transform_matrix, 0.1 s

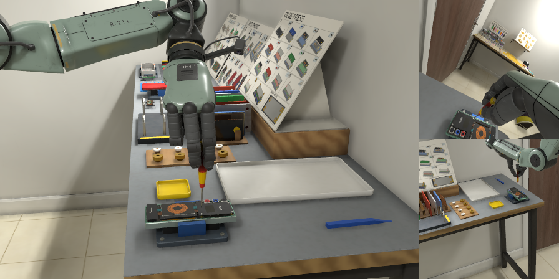R 577 -216 146, -1 -10 -100, -51 -85 9, 1, tips 22 45 148, 31 67 151, 8 63 149, -14 50 71. Base. Camera 245 -787 425, 49 80 -35, 85 -52 0
matrix: 0.857 -0.514 -0.008 0.577 -0.513 -0.853 -0.097 -0.216 0.043 0.087 -0.995 0.146; gripper: 0.001; thumb: 0.022 0.045 0.148; index: 0.031 0.067 0.151; middle: 0.008 0.063 0.149; ring: -0.014 0.050 0.071
base: 0.000 0.000 0.000

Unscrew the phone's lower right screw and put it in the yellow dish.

matrix: 0.858 -0.514 -0.009 0.576 -0.512 -0.851 -0.116 -0.217 0.052 0.104 -0.993 0.143; gripper: 0.000; thumb: 0.022 0.049 0.147; index: 0.029 0.062 0.149; middle: 0.008 0.064 0.149
